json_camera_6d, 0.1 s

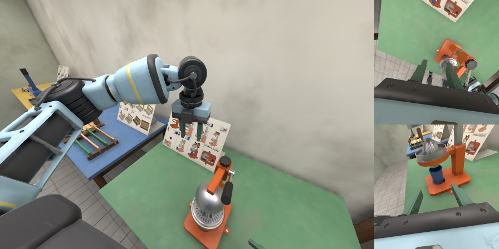R 179 397 374, -64 -11 76, 74 -38 56, 72. L 14 38 435, 1 83 56, 94 19 -30, 47. Base. Camera 652, 0 -83 -56
{"right": {"position": [0.179, 0.397, 0.374], "rotation": [-0.229, -0.918, -0.323, 0.738, -0.380, 0.558], "gripper": 0.072}, "left": {"position": [0.014, 0.038, 0.435], "rotation": [0.350, -0.525, 0.776, 0.937, 0.188, -0.295], "gripper": 0.047}, "base": [0.000, 0.000, 0.000]}

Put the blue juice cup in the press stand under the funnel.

{"right": {"position": [0.181, 0.396, 0.372], "rotation": [-0.227, -0.918, -0.326, 0.738, -0.380, 0.558], "gripper": 0.072}, "left": {"position": [0.014, 0.038, 0.436], "rotation": [0.350, -0.525, 0.776, 0.937, 0.188, -0.295], "gripper": 0.047}, "base": [0.000, 0.000, 0.000]}
